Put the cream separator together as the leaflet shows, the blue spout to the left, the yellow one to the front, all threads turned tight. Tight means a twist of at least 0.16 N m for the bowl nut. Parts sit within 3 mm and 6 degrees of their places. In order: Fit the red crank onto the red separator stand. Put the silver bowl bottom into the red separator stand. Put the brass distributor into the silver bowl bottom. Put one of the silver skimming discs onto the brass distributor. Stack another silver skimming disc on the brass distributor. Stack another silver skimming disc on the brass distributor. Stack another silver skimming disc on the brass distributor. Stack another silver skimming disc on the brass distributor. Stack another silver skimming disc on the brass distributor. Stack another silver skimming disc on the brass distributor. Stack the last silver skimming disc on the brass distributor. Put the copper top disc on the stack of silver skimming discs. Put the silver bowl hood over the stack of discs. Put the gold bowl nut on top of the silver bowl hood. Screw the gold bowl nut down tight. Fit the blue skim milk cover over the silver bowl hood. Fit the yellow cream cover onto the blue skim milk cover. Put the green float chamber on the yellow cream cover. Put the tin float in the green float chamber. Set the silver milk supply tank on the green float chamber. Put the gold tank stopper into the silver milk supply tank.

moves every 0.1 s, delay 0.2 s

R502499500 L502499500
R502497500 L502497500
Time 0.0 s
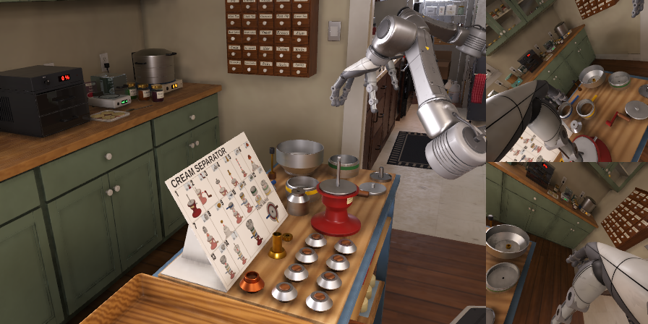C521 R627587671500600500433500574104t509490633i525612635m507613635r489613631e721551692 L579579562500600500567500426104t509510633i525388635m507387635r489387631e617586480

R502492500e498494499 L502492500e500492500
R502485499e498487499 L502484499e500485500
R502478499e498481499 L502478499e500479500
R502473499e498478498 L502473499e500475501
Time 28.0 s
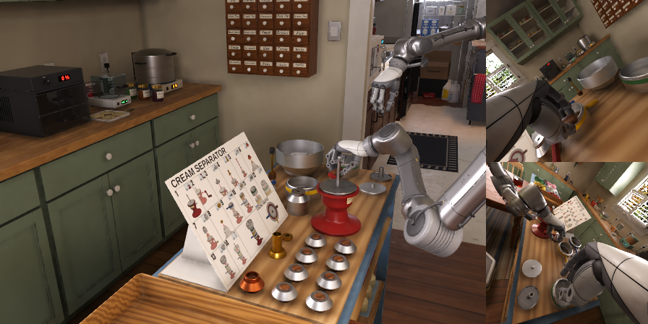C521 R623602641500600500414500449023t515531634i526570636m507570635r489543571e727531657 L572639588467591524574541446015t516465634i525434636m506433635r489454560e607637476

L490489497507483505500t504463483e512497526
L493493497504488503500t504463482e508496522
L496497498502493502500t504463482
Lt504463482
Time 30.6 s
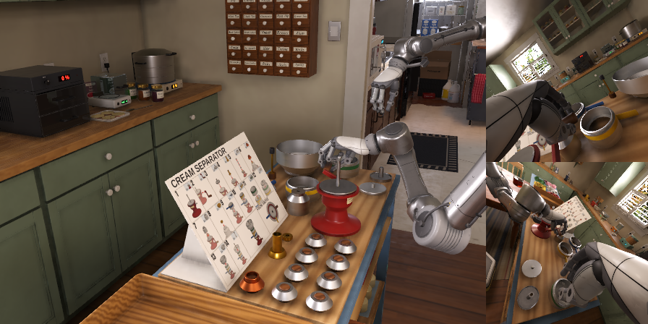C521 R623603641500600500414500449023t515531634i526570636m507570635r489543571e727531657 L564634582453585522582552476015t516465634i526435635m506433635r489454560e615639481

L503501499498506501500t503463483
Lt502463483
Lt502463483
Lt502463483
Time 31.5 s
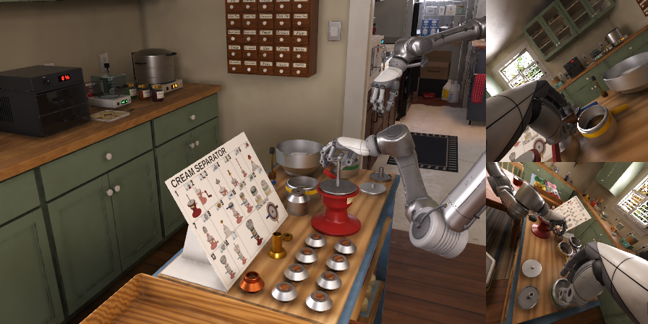C521 R623603641500600500414500449023t515531634i526570636m507570635r489543571e727531657 L565634581453585523578552465015t516465634i526435635m506434635r489454560e611639477

L498501493t502463483
L498501495t502463483
L499500496t502463483
L500500497t502463483
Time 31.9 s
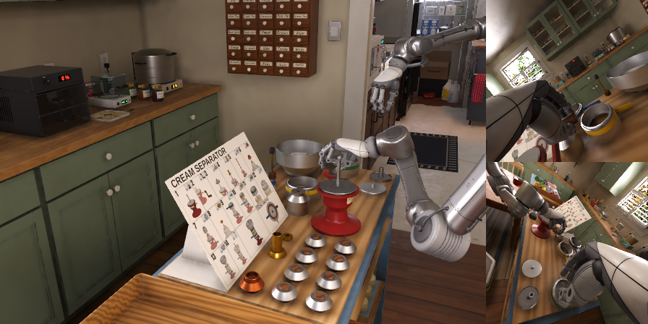C521 R623602641500600500414500449023t515531634i526570636m507570635r489543571e727531657 L564634578453585523578552466015t516465634i526435635m506434635r489454560e611639475

Lt502463483
Lt502463483
Lt502463483
Lt500480493i498511496m500509496
Lt500499500i500501500m500501500
L499502499499500497500t500499500i500501500
L497504500497500493500t500499500i500501500m500501500e493493515
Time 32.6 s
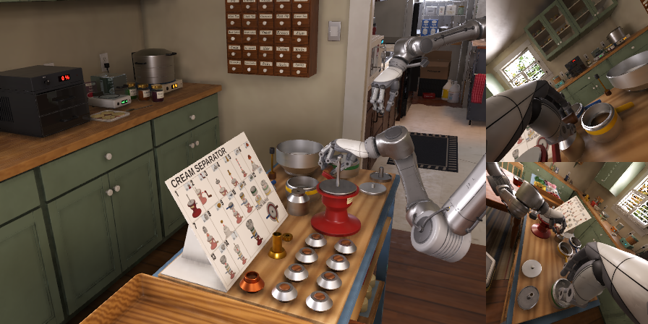C521 R623602641500600500414500449023t515531634i526570636m507570635r489543571e727531657 L564634578453585523578552466015t516466634i526434636m506434635r489454560e611639474

L495507501494500487500e479485519
L492511502490500480500i499503499r500503511e467477524
L491514502487500475500t501491498i499506498m500504498r500503510e465473528
L493515502486501473500t501486496i498509497m500507497r500501505e463469528
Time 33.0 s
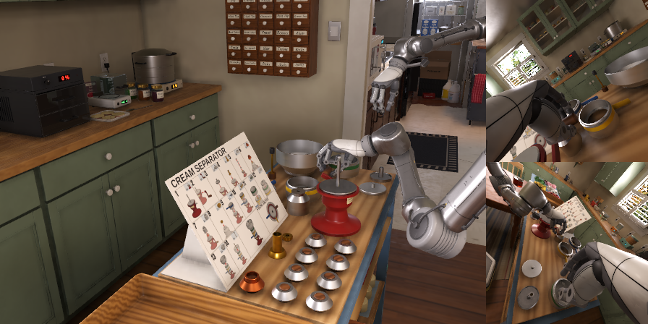C521 R623602641500600500414500449023t515531634i526570636m507570635r489543571e727531657 L563636578462590519583543464019t516468634i526433636m506432636r489454560e607637476

L495515502486501473500t502481494i498511497m500509496r500500497e462465525
L497516500487500473500t502480494m500509496r500500497e463462524
L498516499487500473500t502480493i498511496m499510496r500500497e466460523
L499517499487500473500t502481494r500499497e469459523
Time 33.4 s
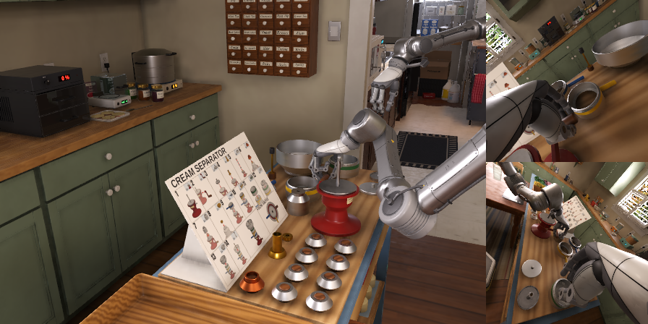C521 R623603641500600500414500449023t515531634i526570636m507570635r489543571e727531657 L561644579498600502591502459017t516467634i525434636m507433635r489456567e591626482

L502517497489500481500t501483495m499509497e479469520
L507517495495500497500t501483495i499510497m500508497r500499497e494489511
L512517493499500509500t501483495
L517517492500500514500t501484495r500499498
